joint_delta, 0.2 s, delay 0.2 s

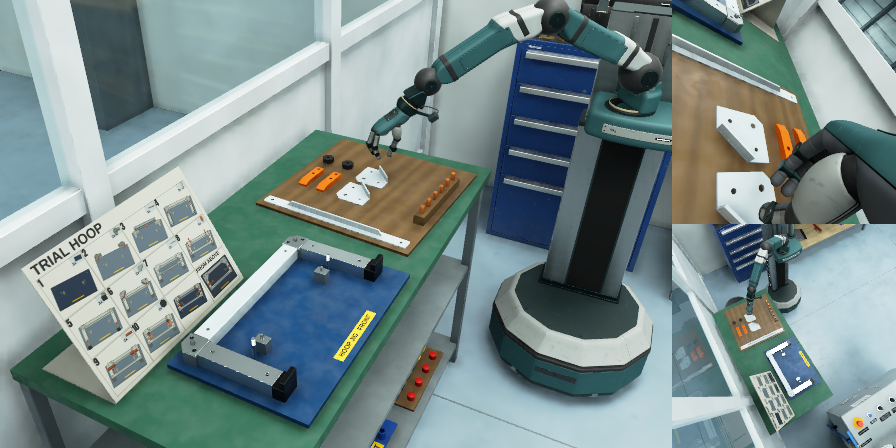R joints 57 54 70 18 -10, 464 -603 920, -8 -7 -99, 66 -75 0, 18, tips 15 30 124, 21 63 125, 5 63 125. Torso joints 647. Base. Camera 1981 -18 1746, -75 -36 -55, -44 90 1

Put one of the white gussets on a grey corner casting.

R504503504494497500t500500500i500500500m500499500 B500500500
